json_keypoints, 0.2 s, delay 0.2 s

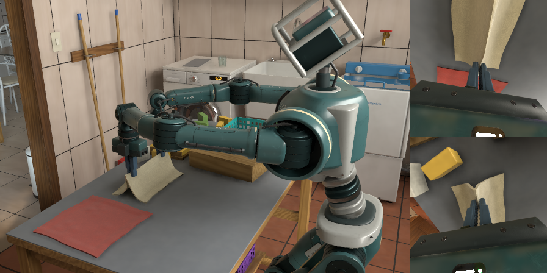R 602 -42 86, 0 -1 -100, -100 3 0, 6. L 603 140 86, 0 0 -100, -100 2 0, 5. Base. Camera -182 1184 693, 41 -84 -35, -90 -44 -1
{"right": {"points": [601.8, -40.3, 205.9, 614.6, -42.3, 85.9, 588.5, -41.4, 85.9]}, "left": {"points": [603.6, 140.1, 205.5, 591.1, 140.6, 85.5, 615.6, 140.0, 85.5]}, "base": [0.0, 0.0, 0.000]}

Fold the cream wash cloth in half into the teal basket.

{"right": {"points": [598.5, -39.8, 246.4, 611.6, -41.8, 126.4, 584.7, -41.0, 126.5]}, "left": {"points": [600.5, 140.1, 244.5, 589.3, 140.6, 124.5, 611.1, 140.1, 124.4]}}
